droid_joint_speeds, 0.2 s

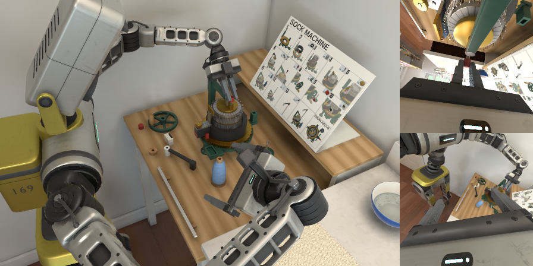R joints 109 69 -88 90 -20 99 -107, 356 -239 469, -34 81 -48, 66 57 49, 110. L joints 88 52 -92 68 133 -69 106, 556 240 257, 12 -69 -71, 99 17 0, 14. Torso joints 478. Base. Camera 170 -702 1061, 20 69 -69, 96 -28 0

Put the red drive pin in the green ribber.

[0.00, 0.00, 0.00, 0.00, 0.00, 0.00, 0.00, 0.00, -0.11, -0.01, 0.01, -0.02, -0.01, 0.07, -0.08, 1.00, 0.000, 0.000, 0.000, 0.00]
